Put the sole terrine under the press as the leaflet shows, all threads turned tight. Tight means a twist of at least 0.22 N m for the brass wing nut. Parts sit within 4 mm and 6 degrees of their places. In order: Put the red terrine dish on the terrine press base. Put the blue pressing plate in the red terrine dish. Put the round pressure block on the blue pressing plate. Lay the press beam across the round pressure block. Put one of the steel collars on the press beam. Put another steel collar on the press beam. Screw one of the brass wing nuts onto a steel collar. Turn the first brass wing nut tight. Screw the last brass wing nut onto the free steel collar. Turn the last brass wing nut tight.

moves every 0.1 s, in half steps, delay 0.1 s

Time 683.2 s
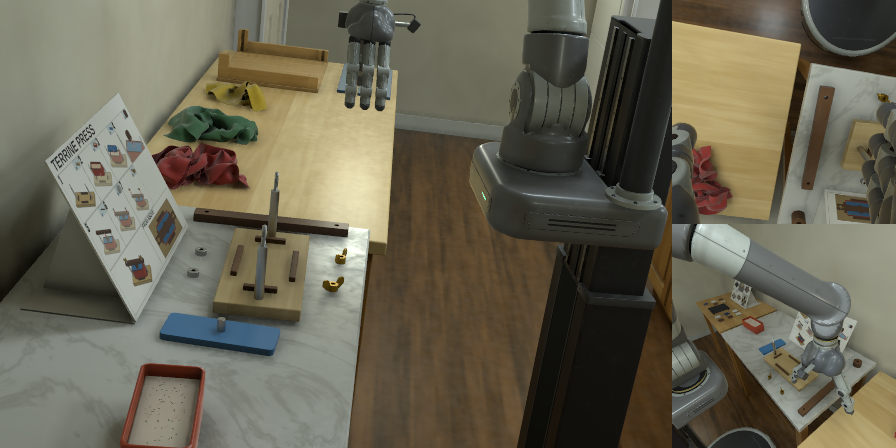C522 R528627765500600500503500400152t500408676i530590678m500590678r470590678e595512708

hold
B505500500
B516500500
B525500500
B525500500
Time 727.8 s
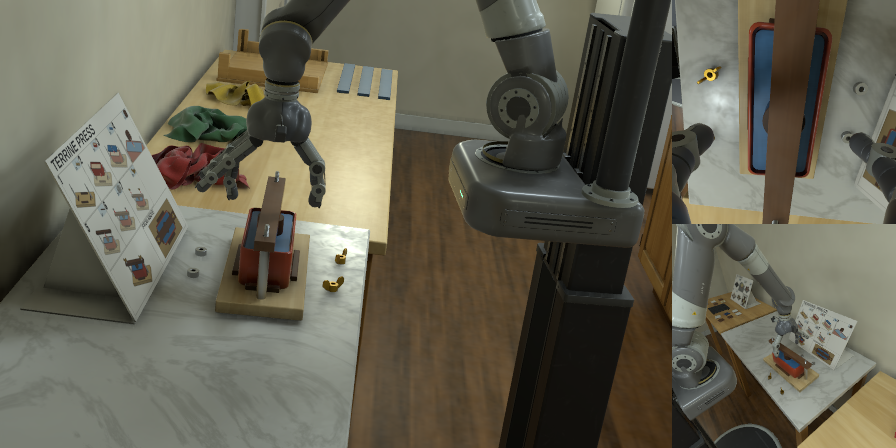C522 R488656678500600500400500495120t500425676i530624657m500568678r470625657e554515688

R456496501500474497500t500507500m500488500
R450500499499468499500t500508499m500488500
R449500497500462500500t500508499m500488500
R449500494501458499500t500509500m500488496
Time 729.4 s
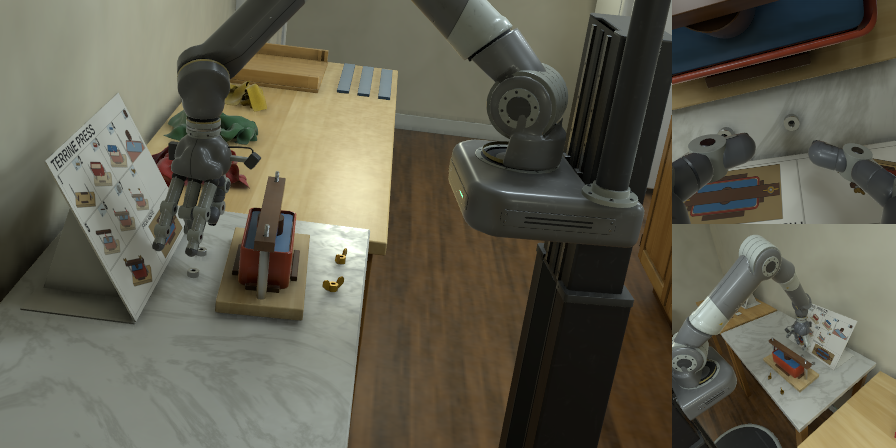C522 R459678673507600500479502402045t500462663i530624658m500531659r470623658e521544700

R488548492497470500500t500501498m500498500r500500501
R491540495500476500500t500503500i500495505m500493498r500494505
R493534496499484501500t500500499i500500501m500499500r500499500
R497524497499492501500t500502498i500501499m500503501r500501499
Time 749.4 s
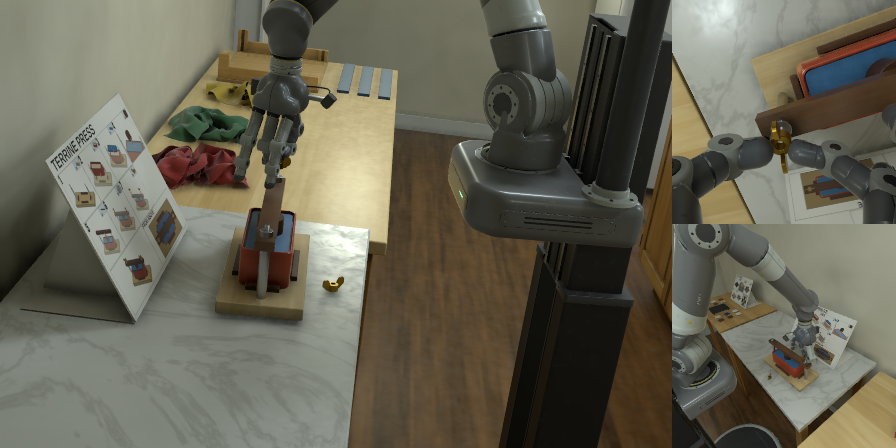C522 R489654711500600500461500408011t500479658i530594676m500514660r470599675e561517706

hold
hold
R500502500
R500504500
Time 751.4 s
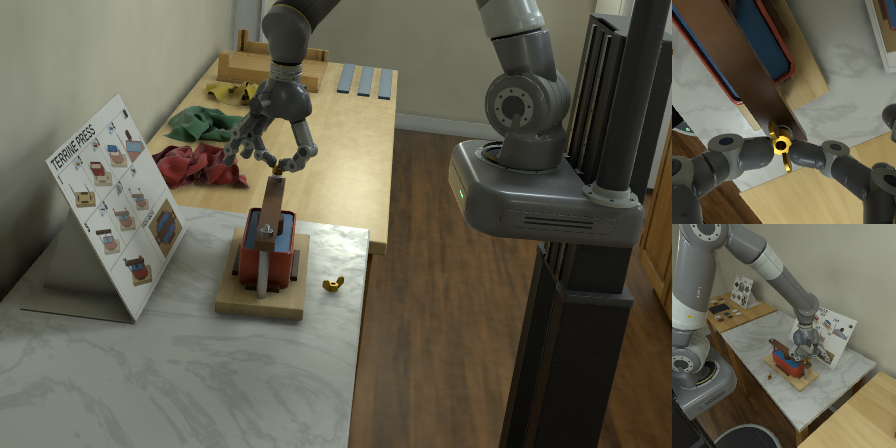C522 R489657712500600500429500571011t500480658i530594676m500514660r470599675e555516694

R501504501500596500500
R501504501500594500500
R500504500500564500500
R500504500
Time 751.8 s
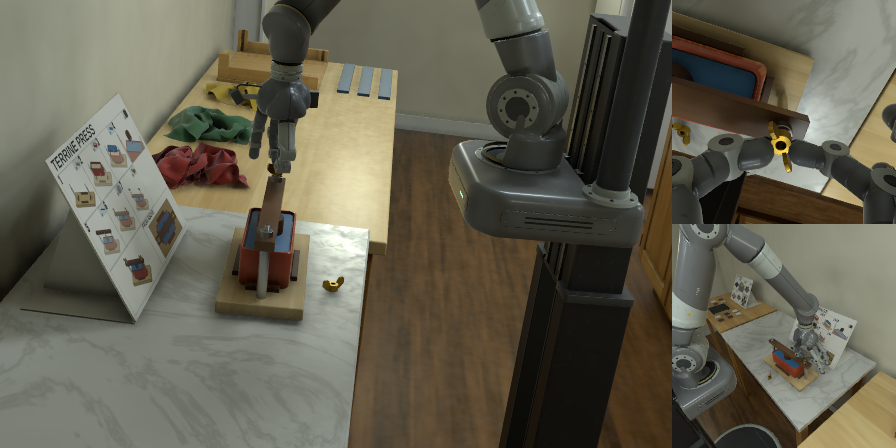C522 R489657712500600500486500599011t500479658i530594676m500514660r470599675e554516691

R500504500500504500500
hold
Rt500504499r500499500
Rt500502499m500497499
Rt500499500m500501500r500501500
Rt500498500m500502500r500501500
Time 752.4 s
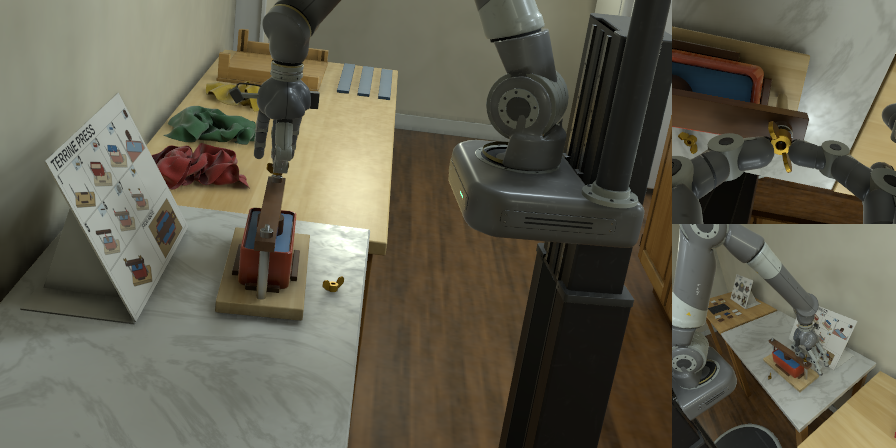C522 R489657712500600500487500599011t500479658i530594676m500514660r470597675e554516691

Rt500496500m500504500
Rt500495500m500505500
Rt500490500i500512494m500512500r500510494
Rt500485502i500517491m500519502r500518488
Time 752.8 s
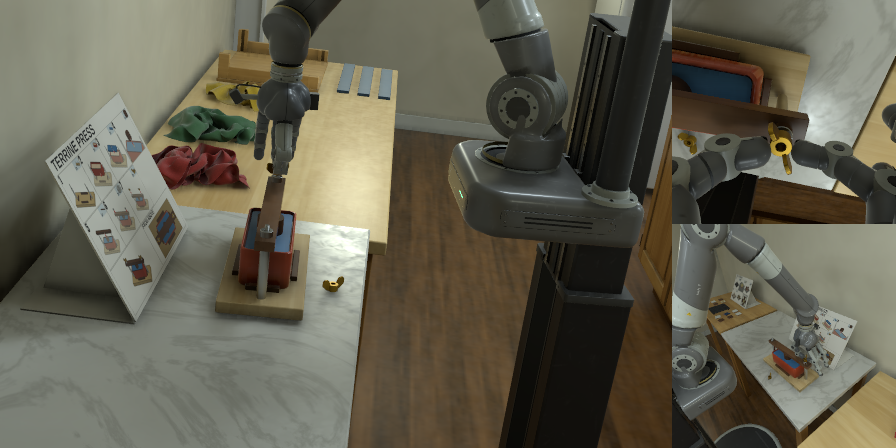C522 R489657712500600500487500599019t500475658i530594676m500518660r470599675e554516691

Rt500484510i500521488m500525515r500519487
Rt500482516i500514491m500515514r500515489
Ri500511492m500508510r500510492
Rt500493508i500509493m500504505r500506495
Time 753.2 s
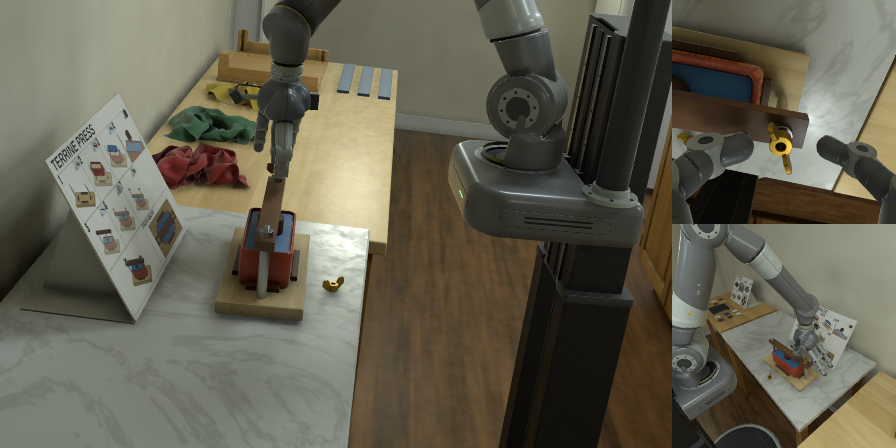C522 R489657712500600500487500599062t500456670i530616664m500542673r470619661e554516691

Rr500504497
Rt500499501i500504496
Rt500502498i500502498
Rt500501499
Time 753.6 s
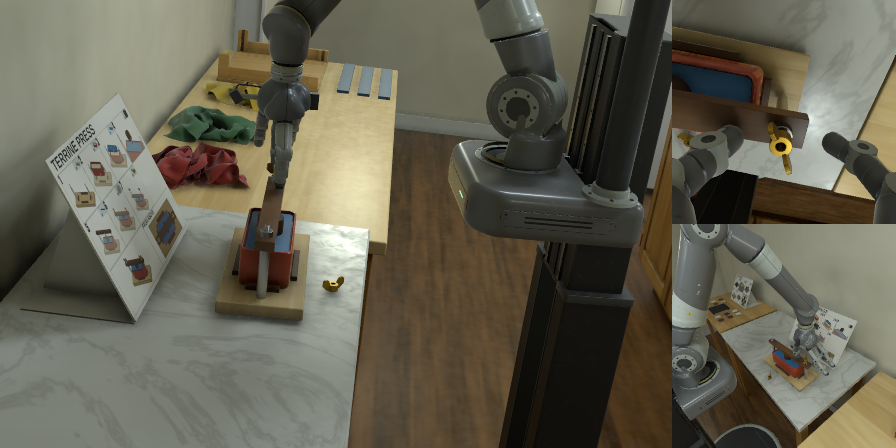C522 R489657712500600500487500599072t500451675i530623658m500546677r470625657e554516691

Rt500501499
R498494506
R496484513
R494482519
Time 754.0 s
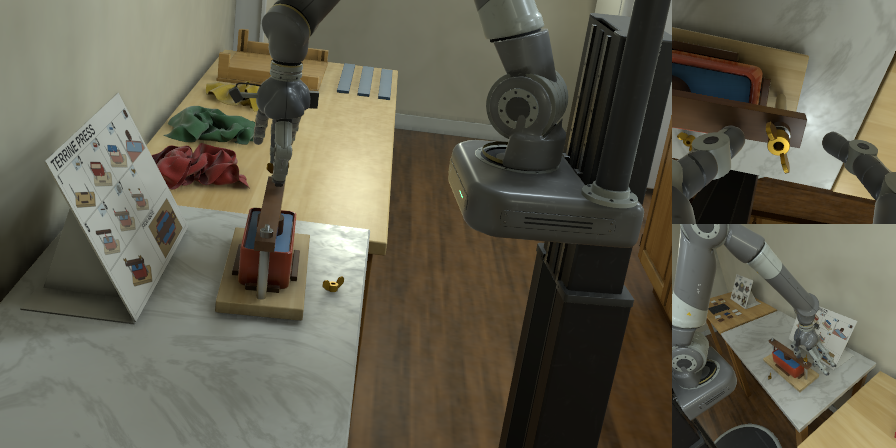C522 R489655713500600500487500599070t500452674i530625657m500546677r470625657e555516691

R490486520
R490492515
hold
hold
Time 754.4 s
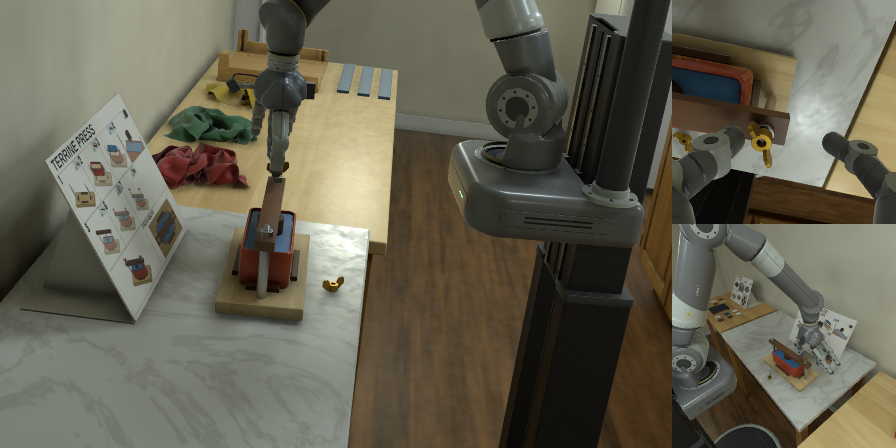C522 R487653716500600500487500599070t500452674i530625657m500546677r470625657e554516692

R475498513501486499500
R452498527501470499500
R460502539500466500500
R480502546499468501500
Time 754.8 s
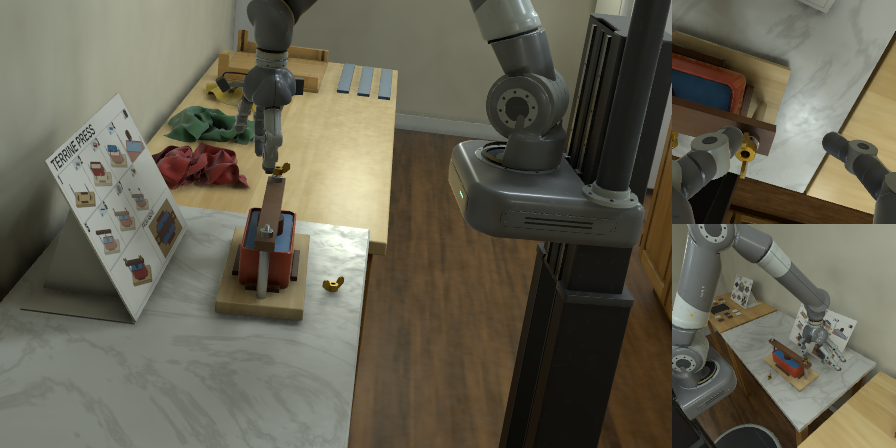C522 R480653721501600500470500595072t500450674i530625657m500546677r470625657e550519696

R507498541500468500500t500502500
R524500527501466501500t500503500
R537500504501466501500
R540500479500466500500
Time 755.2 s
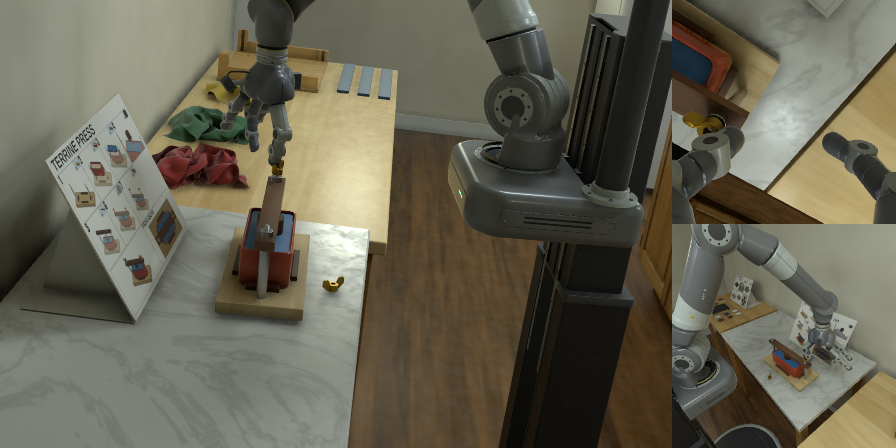C522 R484653727500600500447500585069t500453674i530625657m500546677r470625657e552518699

R526500456500466500500
R505502443500466500500
R482502442500466500500t500498501e497500495
R460500448500468500500t500497501
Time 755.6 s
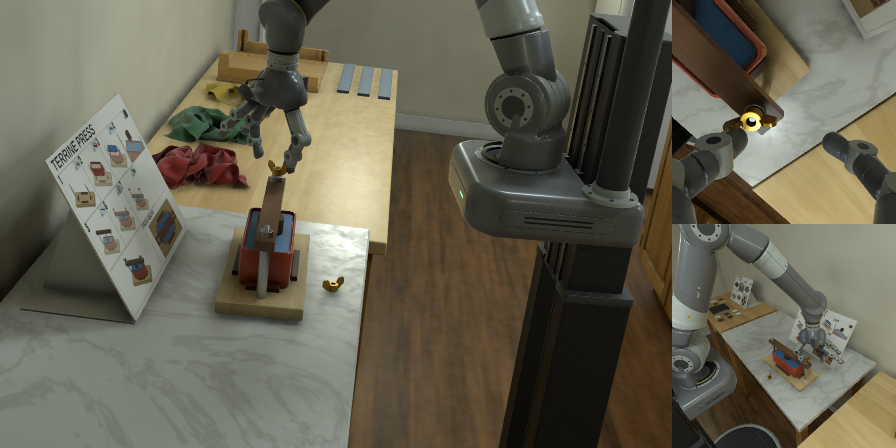C522 R485654716500600500426500567068t500454674i530625657m500546677r470625657e555517697

R446500471500468500500
R441502491499466499500t500498500
R453500514500468500500
R469500532500468500500t500501499
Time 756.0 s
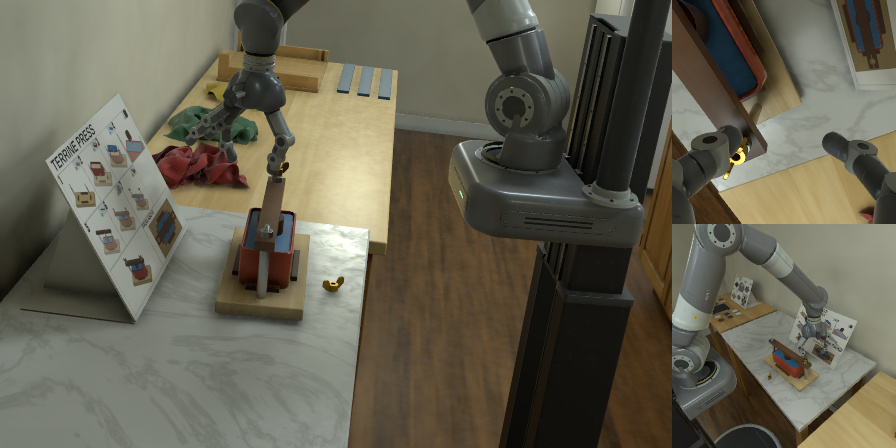C522 R474654713500600500411500546073t500449675i530625657m500546677r470625657e548521699

R494500537499468501500t500503499
R519500539501468501500t500503499
R539500519501466501500t500502500
R549500493500466500500
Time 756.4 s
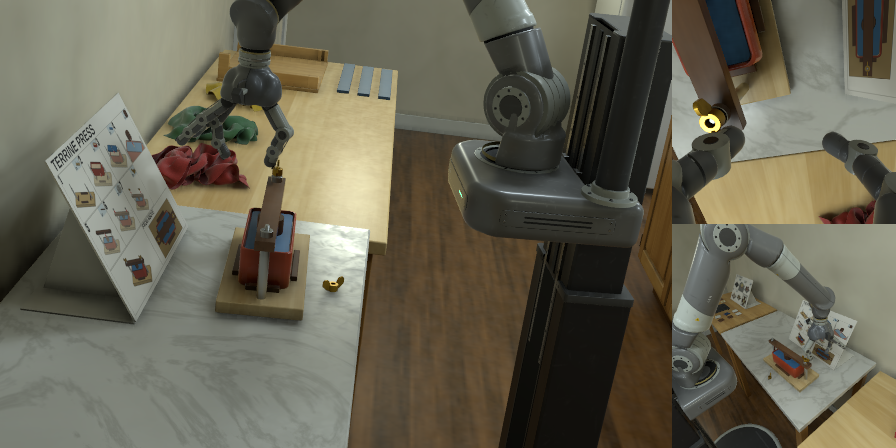C522 R476654719500600500402500522069t500454674i530625657m500546677r470625657e550521703

R545502468500466500500
R532502449500466500500
R511500440500468500500
R489500437499468499500t500497500
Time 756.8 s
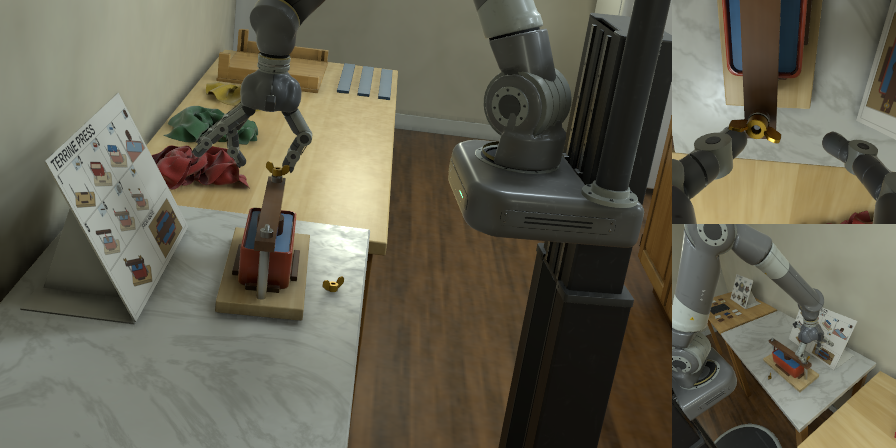C522 R483654710499600500400499495069t500453674i530625657m500546677r470625657e555517699

R469500451499468499500t500498500
R454500470500468500500
R454502497500468500500
R464500516500468500500t500503500
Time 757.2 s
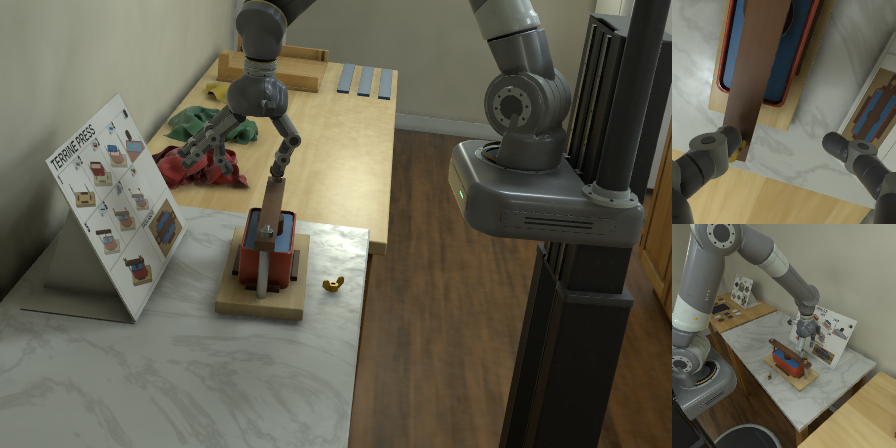C522 R475654702500600500405500470073t500449675i530625657m500546677r470625657e550520700

R485500535500466500500e497512530
R510502543500466500500t500502500e512504532
R535502533499466501500t500501500
R552500514499466501500
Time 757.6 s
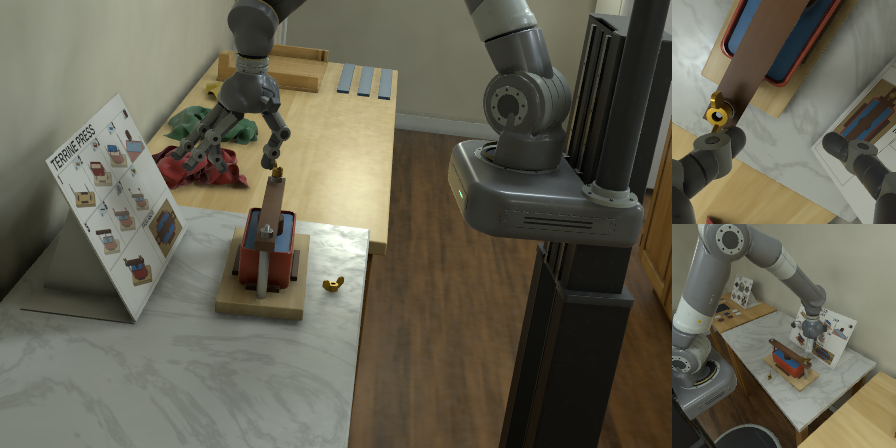C522 R476654709500600500416500446068t500454674i530625657m500546677r470625657e551521706

R559500491500468500500t500498500
R555500468500468500500
R538502451500468500500t500497500
R519502442501468499500
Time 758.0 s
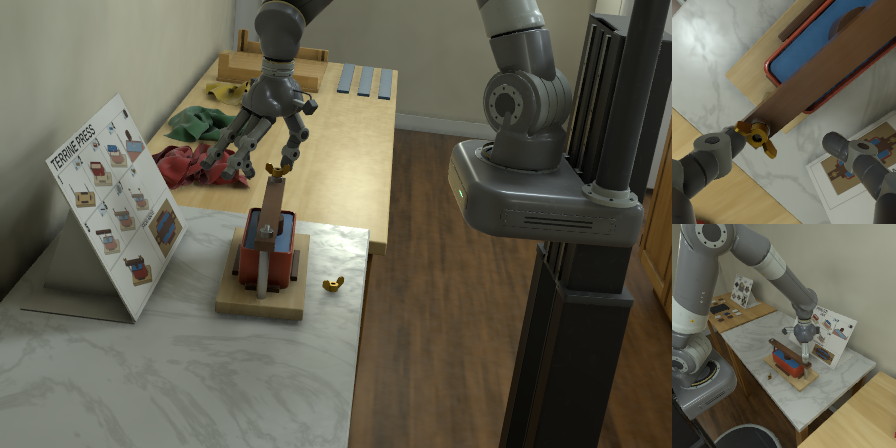C522 R487654704499600500433499426070t500452674i530625657m500546677r470625657e559517703

R493500445501466499500
R475500459499468499500
R464502484499468499500t500502500
R461502508500468500500t500503500
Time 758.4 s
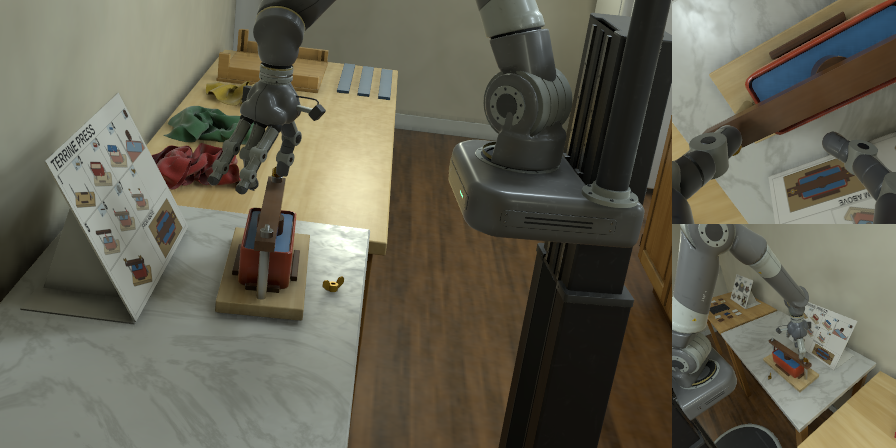C522 R483654695500600500454500411072t500451674i530625657m500546677r470625657e555518702

R472502531499466501500
R495502544500466500500
R523500547500466500500
R543502539500466500500
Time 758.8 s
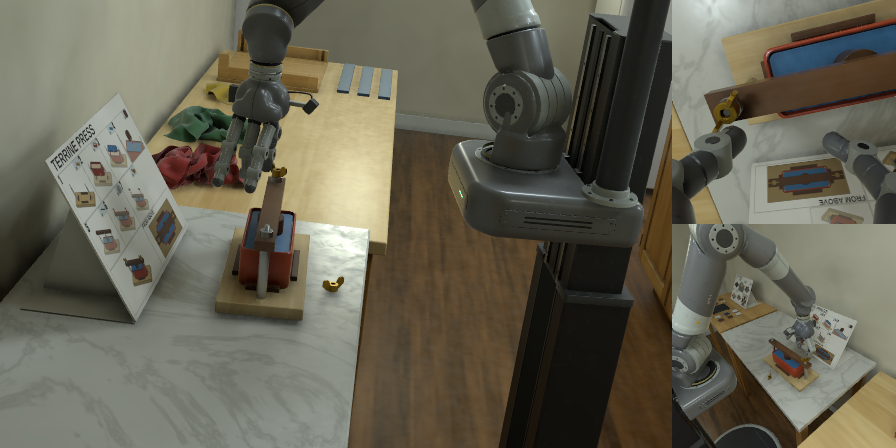C522 R482655702500600500479500402068t500454674i530625657m500546677r470625657e556520707

R559502521500468500500
R560502505500470500500t500498501
R525504520500482500500t500498501
R485508541
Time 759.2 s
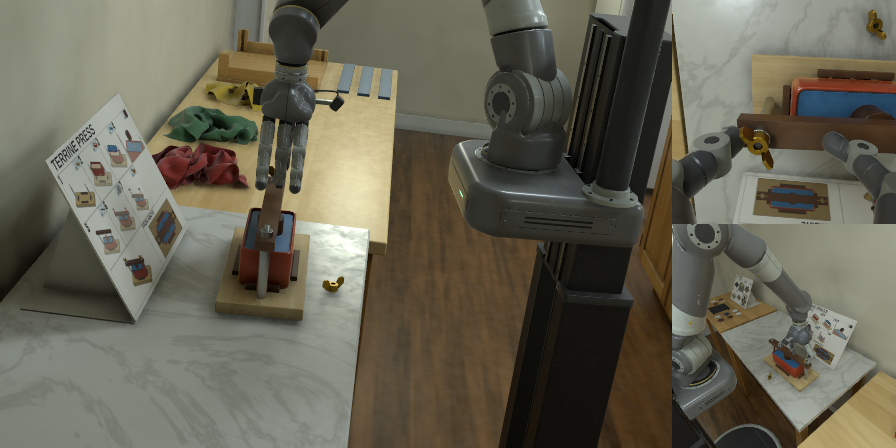C522 R492655706499600500500500400070t500452675i530625657m500546677r470625657e563517708

R478508534
Rt500500499
hold
hold
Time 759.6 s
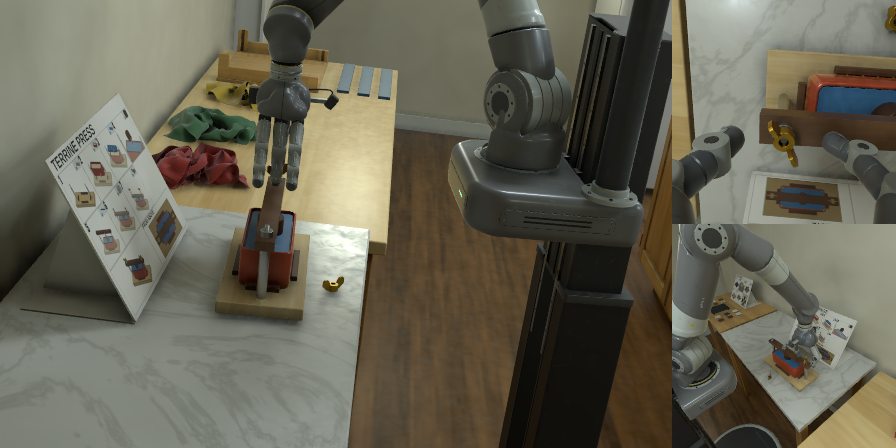C522 R489656711500600500500500400070t500452675i530625657m500546677r470625657e561519711

R499502501t500504495m500496494
Rt500509490m500488483
R501504499t500512484m500489484
Rt500511487m500490490
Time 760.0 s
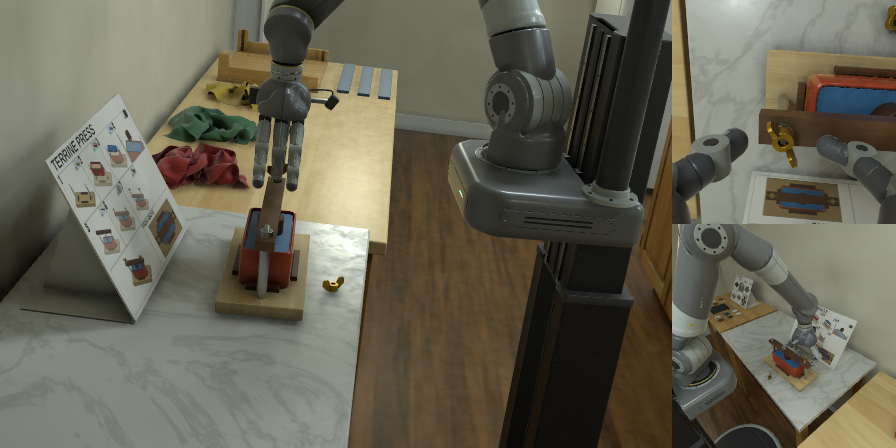C522 R489657711500600500500500400051t500460666i530625657m500534663r470625657e561519711

R499506501t500507492m500490497
R499506501m500487500
R500506500t500502500m500488500
R500504500t500504502m500493500
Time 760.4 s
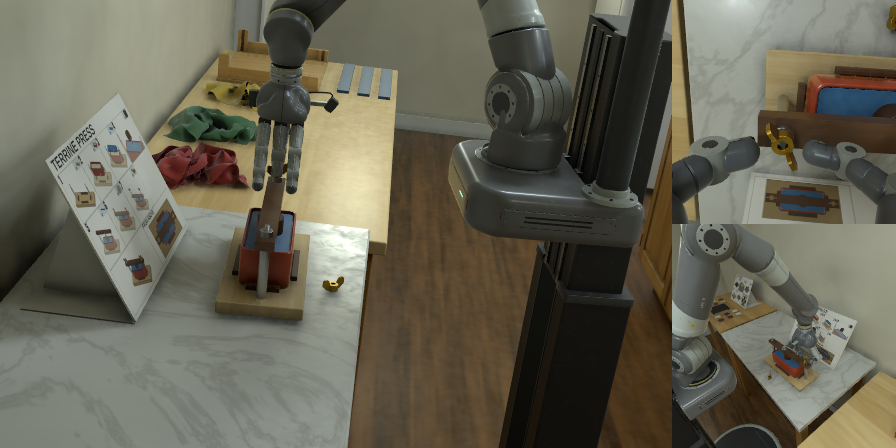C522 R489658711500600500500500400030t500468656i530625657m500522660r470625657e560520711

R500502500t500506502m500494500
Rt500512501
Rt500502499i500499501m500496498
Rt500505497i500497503m500489494r500497503
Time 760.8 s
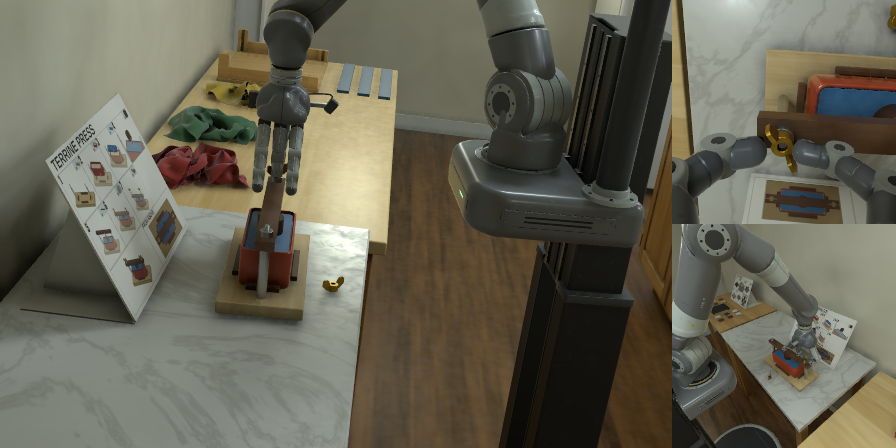C522 R489658711500600500500500400017t500476658i530624657m500517660r470625657e560520711

Rt500500498i500495504m500494497r500495504
Ri500494505
R500500503t500501500i500494505m500495499r500497502
R500500503500508500500t500502500r500496503
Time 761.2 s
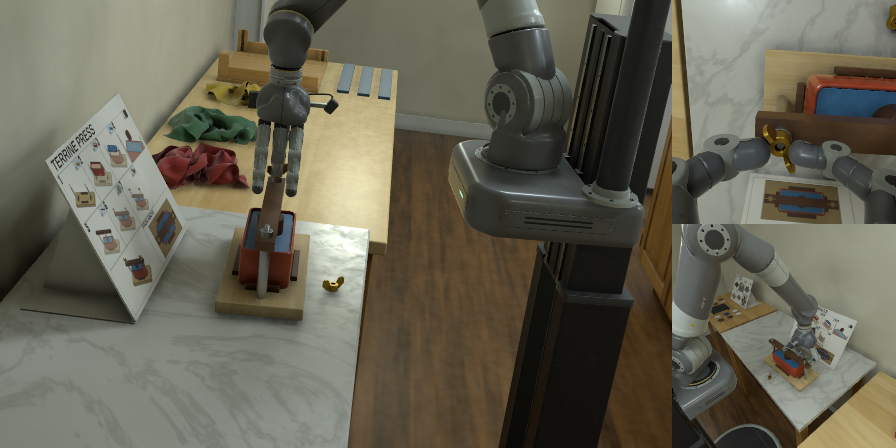C522 R489658710500600500500500400014t500477656i530618662m500514659r470619661e560520711

R500500503500544500500i500497503r500496503
R499500504500582500500i500498502r500496503e495496485
R497502503500598500500i500496502m500494498r500496503
R499502504500600500500i500497502r500494504
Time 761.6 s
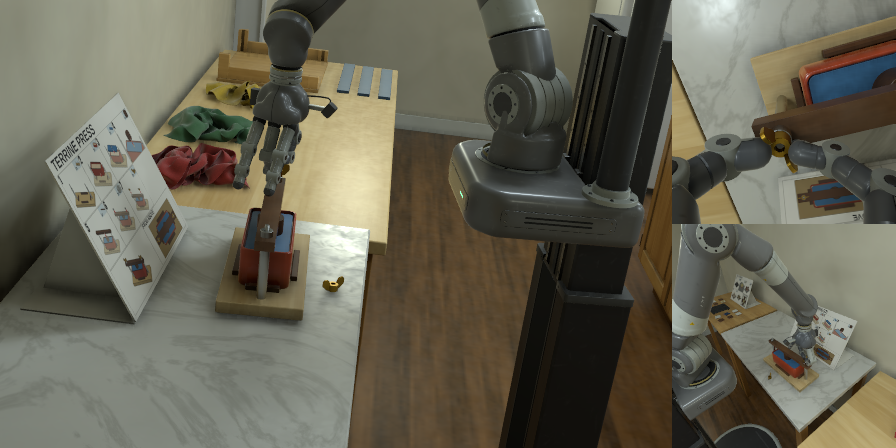C522 R489658710500600500450500413013t500478657i530615665m500514659r470615665e558519708

R499500504500602500500t500502499i500495503m500493497r500492505
R500502506500602500500i500492505m500492496r500492505
R502502504500600500500t500505499i500492505m500490496r500492505
R502500504500600500500i500492505r500492505
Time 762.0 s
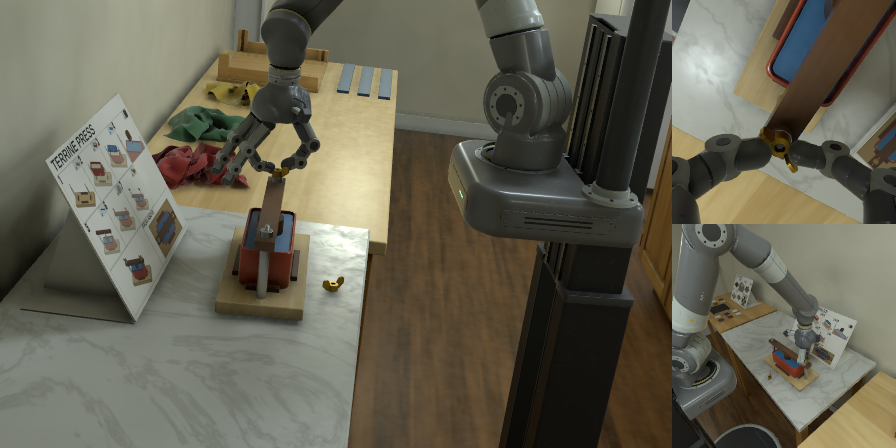C522 R488658711500600500404500474013t500478657i530607670m500514660r470606670e556518702

R503502503500602500500t500504499i500492505r500492505
R503502503500602500500i500492504m500491496r500493504
R504502501500602500500t500503499m500492497
R504502501500602500500t500502499m500493497r500498501e496498483
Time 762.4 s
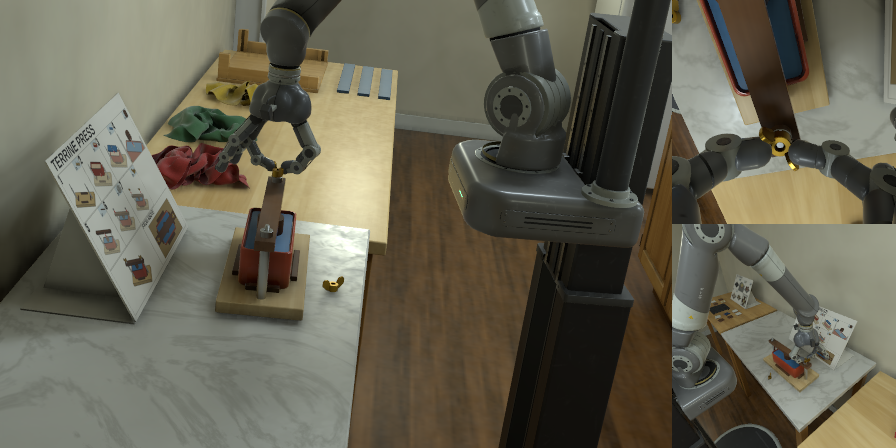C522 R489658712500600500413500550013t500477658i530598675m500514660r470598675e555517696

R504504498500602500500
R504504498500594500500i500503499m500494498r500503498
R503504497500558500500t500502499i500505498r500505497
R501504496501522499500i500505497r500506497
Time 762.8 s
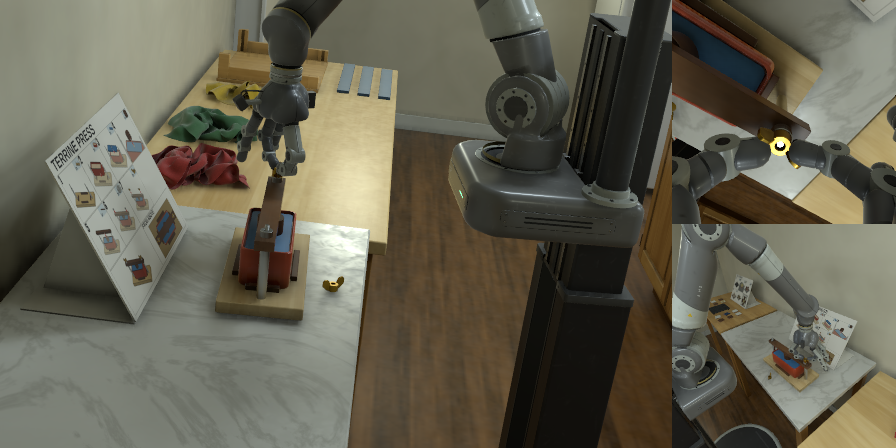C522 R489658712499600500458500591014t500477658i530600674m500514660r470600674e554516693

Rt500503498m500493497
Ri500501499r500501499
Rt500503499m500494498r500499500
Rt500501500i500499501m500498500
Rt500499500m500501500
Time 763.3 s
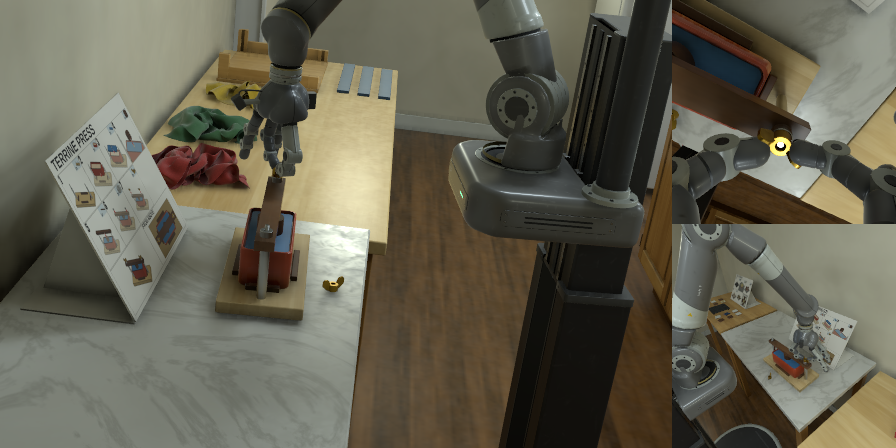C522 R489658712500600501459499591015t500476658i530602672m500515660r470602672e554516693

Rt500498500m500502500
R501504499t500496500m500503500
Rt500495500m500504500
Rt500489500i500511493m500515500r500511494
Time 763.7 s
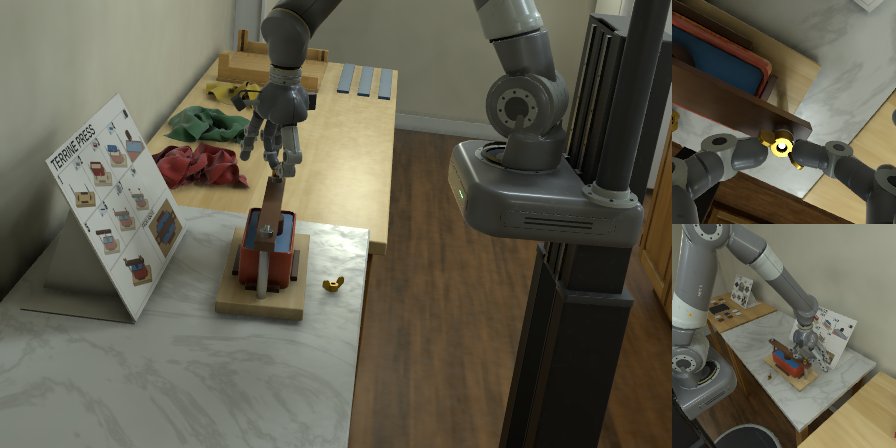C522 R489658711500600501461500592021t500473658i530601673m500518660r470602672e553517693

Rt500492500i500516490m500516499r500517489
Rt500497500i500516489m500510500r500517488
Rt500501500i500513490m500502500r500511491
Ri500508493m500498500r500507494
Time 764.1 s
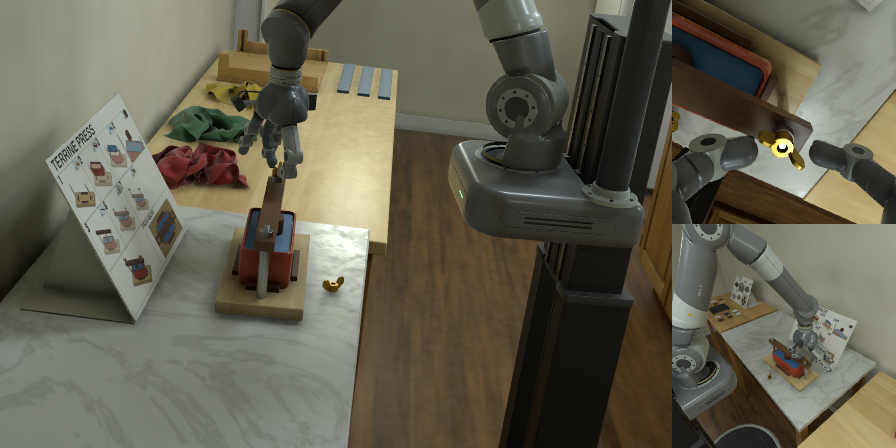C522 R489658711500600501461500592041t500467658i530619662m500531660r470620661e553516693

Ri500506495
R500498500r500503498
R500486500t500501500
R500472497500498500500
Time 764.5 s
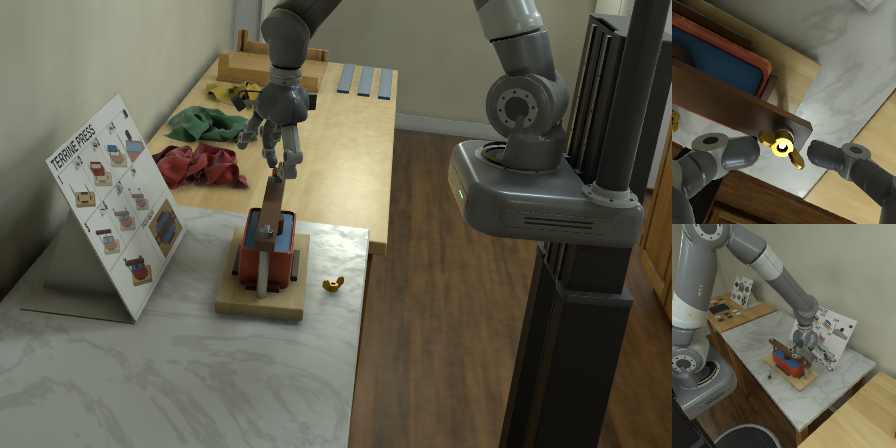C522 R489657711500600500461500592038t500468658i530625657m500529660r470625657e554516692

R502454491500486500500
R503438484499472499500
R506428473499456499500
R508428461500442500500
